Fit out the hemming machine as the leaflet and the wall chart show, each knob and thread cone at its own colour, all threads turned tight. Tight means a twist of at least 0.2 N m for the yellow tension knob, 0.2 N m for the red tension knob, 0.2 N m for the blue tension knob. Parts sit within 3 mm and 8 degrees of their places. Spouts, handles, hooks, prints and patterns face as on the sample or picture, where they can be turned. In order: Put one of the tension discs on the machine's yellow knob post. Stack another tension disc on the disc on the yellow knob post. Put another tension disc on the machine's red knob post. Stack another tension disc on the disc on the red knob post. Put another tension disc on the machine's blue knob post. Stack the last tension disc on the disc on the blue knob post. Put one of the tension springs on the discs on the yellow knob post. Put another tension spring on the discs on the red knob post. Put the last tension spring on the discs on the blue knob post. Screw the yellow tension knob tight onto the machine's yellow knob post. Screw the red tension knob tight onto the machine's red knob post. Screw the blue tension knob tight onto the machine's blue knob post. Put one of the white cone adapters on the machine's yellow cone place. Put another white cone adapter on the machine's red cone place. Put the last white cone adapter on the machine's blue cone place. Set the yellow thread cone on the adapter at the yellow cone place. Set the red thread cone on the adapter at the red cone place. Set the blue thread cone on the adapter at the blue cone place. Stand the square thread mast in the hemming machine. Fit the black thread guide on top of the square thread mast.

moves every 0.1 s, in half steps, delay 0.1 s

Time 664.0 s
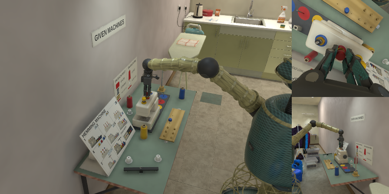C533 R503734627499600501470500404026e584645542

R500500500499522498500
hold
hold
R500500500499500498512
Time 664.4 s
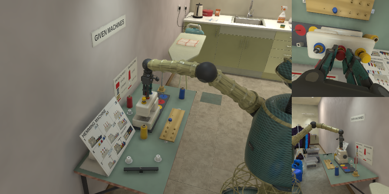C533 R503734627500600501453500412025e584646541

hold
hold
R502498499
R502498499500492500500
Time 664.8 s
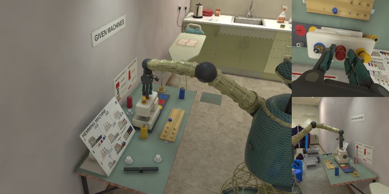C533 R503734627500600500453501412038e583646541

R502498499500454500500
R502500499500414500500
R500498500501398502500
R500498500501394502500
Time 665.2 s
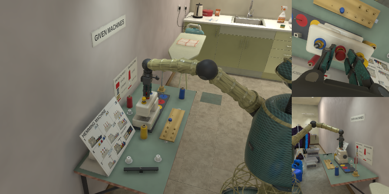C533 R503734627500600500494500400038e587640547

R499498498500394500500
R502498499500394500500e525468548
R502498499500394500500
R500498500500392500500
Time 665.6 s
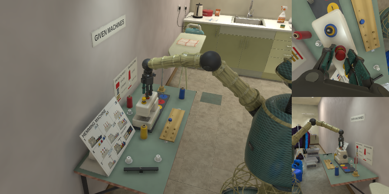C533 R503734627500600500567500426038e593633558

R500498500500392500500
R500500500500394500500
R500498500501394502500
R502498499501394502500
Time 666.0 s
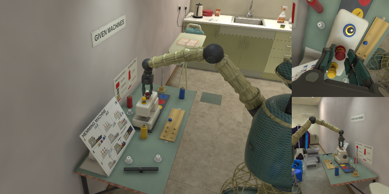C533 R503734627500600500600500498038e599626572

R502498499500394500500
R499500498500394500500
R499500498500394500500
R502498499500394500500
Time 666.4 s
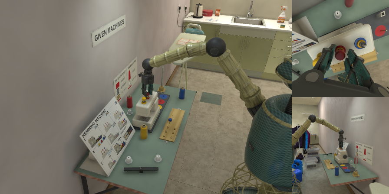C533 R503734627500600500571500570038e604624587

R502498499501394502500
R500500500501394502500
R499500498500394500500
R499500498500394500500
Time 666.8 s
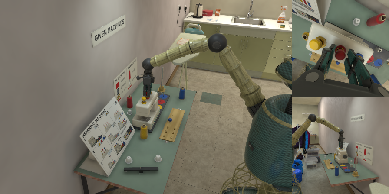C533 R503734627500600500499500600038e610624603

R502498499500394500500
R502498499500392500500
R500500500501394502500
R500500500501394502500
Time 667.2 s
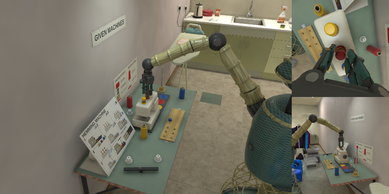C533 R503734627500600500427500568038e614629619

R501500497500394500500
R501498497502394499500
R501500497502394499500
R502500499500402500500
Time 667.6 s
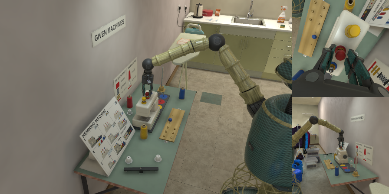C533 R503734627500600501400500495038e616635632

R500500500498438501500
R500500500500478500500
hold
R501498497500500500463
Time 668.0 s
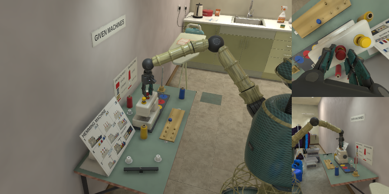C533 R503734627500600500409500458038e617638636

hold
hold
hold
R502500499500508500500
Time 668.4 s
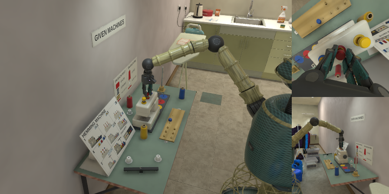C533 R503734627500600500409500458026e617638636

R502500499500544500500
R501500497500584500500
R501500497500604500500
R501500497500608500500
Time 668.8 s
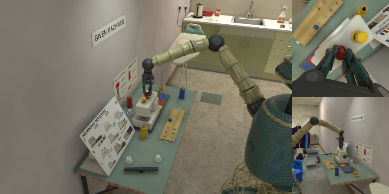C533 R503734627500600500400500499026e616633628

R502500499499606498500
R502500499499606498500
R502500499499606498500
R502500499499606498500e481480434
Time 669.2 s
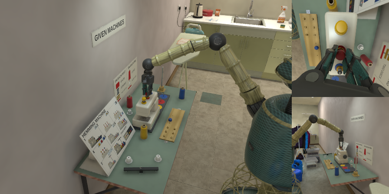C533 R503734627499600500430500571026e613626613

R500500500499604498500
R500500500499604498500
R500500500499606498500
R500500500497606499500
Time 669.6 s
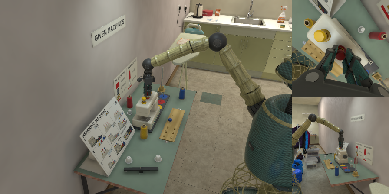C533 R503734627499600501501499600026e608623598

R500500500497606499500
R500500500497606499500
R500500500498604501500
R500500500500604500500
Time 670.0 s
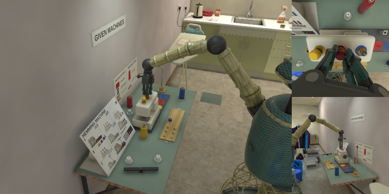C533 R503734627500600500573500569026e603624582

R500500500500606500500
R500500500500606500500
R500500500500604500500
R502500499500604500500
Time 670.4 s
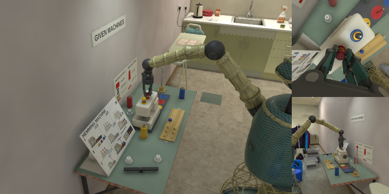C533 R503734627500600500600500497025e597628568

R502500499499606498500
R502500499499606498500
R502500499499606498500
R502500499499606498500
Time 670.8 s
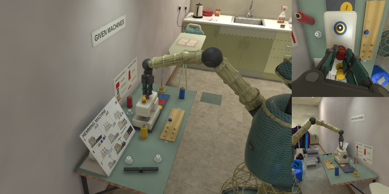C533 R503734627499600500568501427026e591634555

R502500499499608498500
R502500499499610498500
R502500499499610498500
R502500499500604500500e475542456
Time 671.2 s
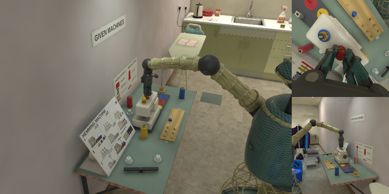C533 R503734627500600500497500400026e586642546

R502500499500576500500
R502500499502542499500
R502500499500520500500
R502500499500512500500
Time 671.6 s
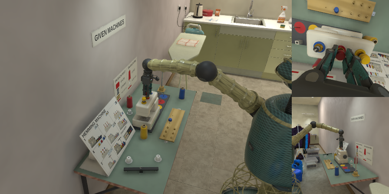C533 R503734627500600500456500410026e584645542

hold
hold
hold
R502500499500508500512
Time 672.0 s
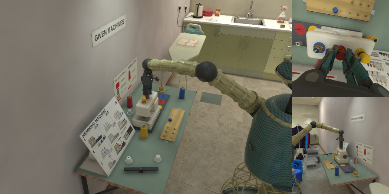C533 R503734627500600500455500411026e584646542

hold
hold
hold
R500496500
